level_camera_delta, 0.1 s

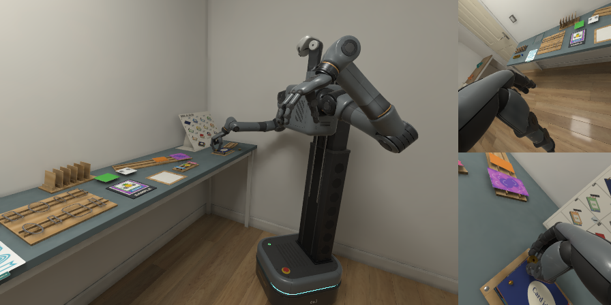R -78 422 1604, 1 100 -2, -99 1 14, 12, tips 17 33 123, 25 62 124, 6 60 124, -13 41 58. L 215 81 691, 0 100 0, 97 0 25, 96, tips 17 13 122, 29 -106 123, 6 -107 125, -18 -107 121. Base. Camera 1257, 1 27 96, 100 -3 0

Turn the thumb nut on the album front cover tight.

R499502499501554499488t503516495i499491497m500493497r500501499 L499500500 B500500500
